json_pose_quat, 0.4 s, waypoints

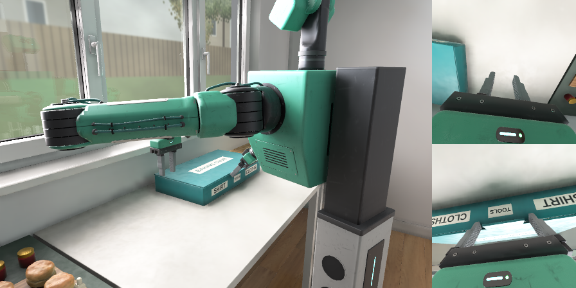R 519 -149 85, 61 21 -76, -33 94 -1, 110. L 422 281 202, 0 0 -100, -31 95 0, 41. Base. Camera -470 733 543, 78 -58 -24, -60 -80 0
{"right": {"position": [0.519, -0.149, 0.085], "rotation": [0.341, -0.158, 0.925, 0.055], "gripper": 0.110}, "left": {"position": [0.422, 0.281, 0.202], "rotation": [0.002, 0.155, -0.988, 0.000], "gripper": 0.041}, "base": [0.000, 0.000, 0.000]}

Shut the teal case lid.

{"right": {"position": [0.500, -0.156, 0.106], "rotation": [0.341, -0.157, 0.925, 0.058]}, "left": {"position": [0.411, 0.286, 0.213], "rotation": [0.001, 0.155, -0.988, 0.000], "gripper": 0.055}}
